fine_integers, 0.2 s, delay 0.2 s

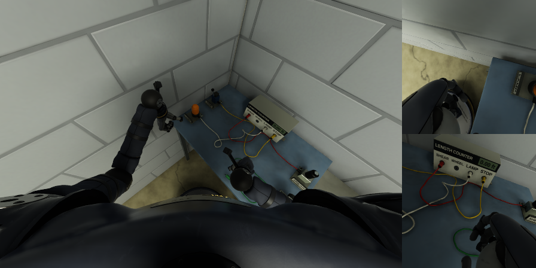R 294 -171 87, 19 23 -95, 50 -86 -10, 16, tips 17 25 106, 17 69 107, 6 43 74, -10 40 66, -21 39 60. L 483 120 166, 10 -67 -73, -1 -74 68, 37, tips 15 -11 113, 15 -83 115, 7 -44 74, -10 -40 66, -21 -39 59. Base. Head 0 62. Camera 115 0 743, 47 0 -88, 0 -100 0
29439,-17128,8716,-28466,-7494,-3715,1631,1709,2481,10616,1733,6910,10737,632,4315,7380,-993,4045,6568,-2141,3927,5975,48275,12048,16642,23943,392,1244,3747,1545,-1069,11307,1538,-8266,11458,658,-4367,7373,-966,-4001,6583,-2146,-3873,5933,0,0,0,-9,10800

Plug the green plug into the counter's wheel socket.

25021,-15382,3805,-28190,-11227,-3020,1647,1639,2445,10628,1736,6917,10734,634,4332,7327,-998,4063,6569,-2119,3924,5980,48263,12054,16632,23945,394,1243,3714,1561,-1076,11321,1551,-8301,11404,659,-4368,7384,-968,-4006,6590,-2126,-3867,5934,-7,0,-2,15,10773
